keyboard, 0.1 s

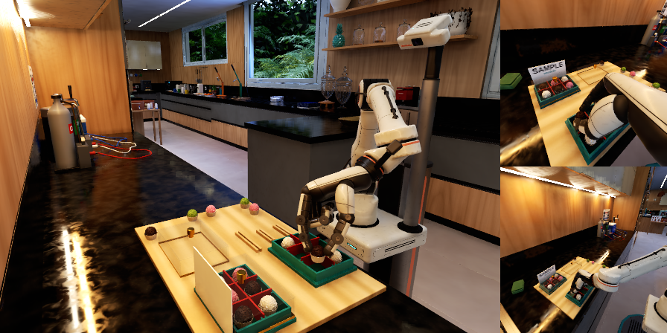R 143 346 610, -21 84 -49, -94 -4 34, 10, tips 23 44 176, 22 86 178, 10 64 89, -14 61 79, -31 59 72. Camera 425, 0 27 96, 100 0 0

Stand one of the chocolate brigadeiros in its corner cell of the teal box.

> f4 x10 index 0 1 0
